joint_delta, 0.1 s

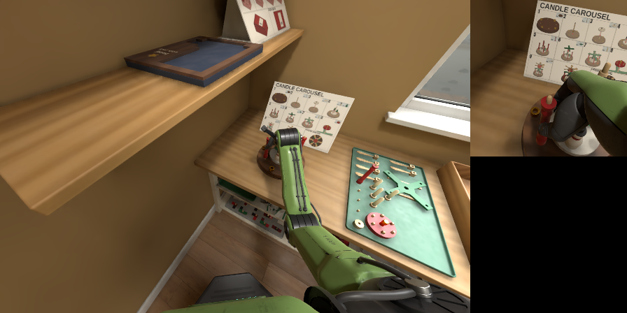R joints 31 9 94 -81 47, 661 -218 128, 29 31 -91, 76 -64 3, 4, tips 15 32 125, 16 58 126, 7 44 66, -10 41 59. Torso joints 668. Base. Camera 129 -8 642, 68 -6 -73, -9 -100 0

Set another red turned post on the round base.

R496499496508500496t501508498i501492498m500500500r500500500 B500500500
